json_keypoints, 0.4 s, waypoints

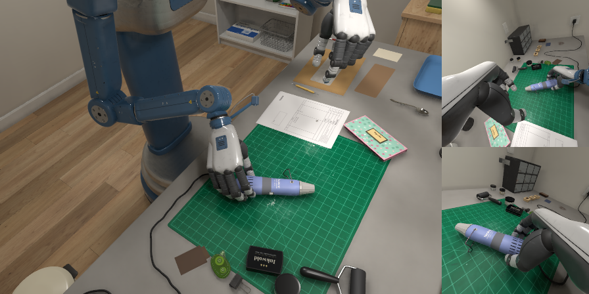R 608 -314 30, 39 8 -92, 46 -88 12, 53, tips 22 28 177, 30 102 179, 6 104 178, -18 99 173, -39 101 155. L 673 -40 304, -18 -23 -96, -68 73 -5, 39, tips 21 -24 177, 22 -108 178, 9 -62 105, -14 -57 94, -30 -55 85. Camera 915 -779 807, -45 51 -73, 80 59 -8
{"right": {"points": [561.1, -323.4, 140.5, 591.1, -281.5, 26.2, 624.8, -345.6, 34.8], "thumb": [21.8, 28.5, 176.5], "index": [29.9, 101.8, 178.6], "middle": [5.6, 103.7, 177.8], "ring": [-18.2, 99.2, 173.1], "little": [-39.4, 100.5, 155.0]}, "left": {"points": [694.2, -12.8, 418.5, 652.8, -18.5, 302.1, 693.2, -61.9, 305.0], "thumb": [21.3, -24.4, 176.6], "index": [21.6, -108.1, 177.9], "middle": [8.8, -61.8, 105.2], "ring": [-14.5, -57.1, 93.9], "little": [-30.3, -55.3, 84.7]}}

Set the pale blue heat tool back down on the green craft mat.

{"right": {"points": [560.9, -323.6, 140.4, 590.3, -280.0, 26.0, 625.5, -347.1, 34.9], "thumb": [21.8, 26.6, 175.7], "index": [30.2, 104.2, 178.7], "middle": [5.6, 105.8, 177.9], "ring": [-18.2, 101.2, 173.0], "little": [-39.4, 102.5, 155.0]}, "left": {"points": [694.0, -12.7, 418.9, 652.8, -18.3, 302.5, 692.7, -61.7, 305.5], "thumb": [21.1, -24.2, 176.5], "middle": [8.8, -61.9, 105.2], "ring": [-14.6, -57.2, 94.0], "little": [-29.9, -55.3, 84.7]}}
